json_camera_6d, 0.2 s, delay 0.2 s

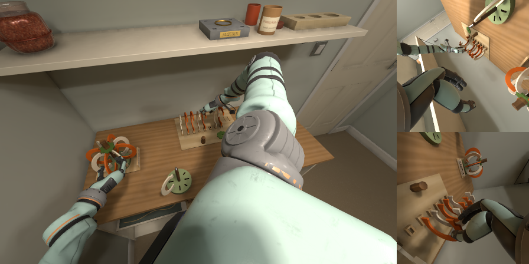R 53 -114 875, -12 23 96, -97 19 -17, 26, tips 13 20 105, 18 58 105, 4 58 105. L -293 110 493, -55 -44 71, -82 42 -38, 35, tips 12 -15 104, 18 -63 105, 3 -63 105. Base. Head -57 49. Camera 751, 0 -65 -76
{"right": {"position": [0.053, -0.114, 0.875], "rotation": [0.226, 0.953, -0.202, -0.966, 0.193, -0.169], "gripper": 0.026, "thumb": [0.013, 0.020, 0.105], "index": [0.018, 0.058, 0.105], "middle": [0.004, 0.058, 0.105]}, "left": {"position": [-0.293, 0.110, 0.493], "rotation": [0.128, 0.796, 0.592, -0.823, 0.418, -0.384], "gripper": 0.035, "thumb": [0.012, -0.015, 0.104], "index": [0.018, -0.063, 0.105], "middle": [0.003, -0.063, 0.105]}, "base": [0.000, 0.000, 0.000], "head": [-0.994, 0.855]}

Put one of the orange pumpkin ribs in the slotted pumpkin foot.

{"right": {"position": [0.053, -0.114, 0.877], "rotation": [0.226, 0.955, -0.195, -0.966, 0.194, -0.168], "gripper": 0.025, "thumb": [0.013, 0.022, 0.105], "index": [0.018, 0.057, 0.106], "middle": [0.004, 0.057, 0.105]}, "left": {"position": [-0.294, 0.110, 0.493], "rotation": [0.128, 0.796, 0.592, -0.823, 0.418, -0.384], "gripper": 0.036, "thumb": [0.012, -0.015, 0.104], "index": [0.018, -0.063, 0.105], "middle": [0.003, -0.063, 0.105]}, "base": [0.000, 0.000, 0.000], "head": [-0.993, 0.855]}
